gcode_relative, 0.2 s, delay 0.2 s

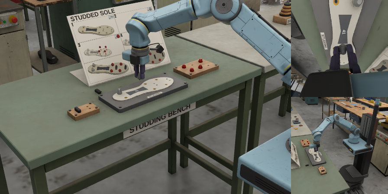R 677 200 968, 0 0 -100, 98 21 0, 15. Base. Camera -480 1065 1608, 71 -54 -45, -62 -79 -3

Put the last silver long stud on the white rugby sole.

G91 G1 X-3.4 Y21.9 Z-14.8 A-0.2 B0.0 C6.4 S0.0
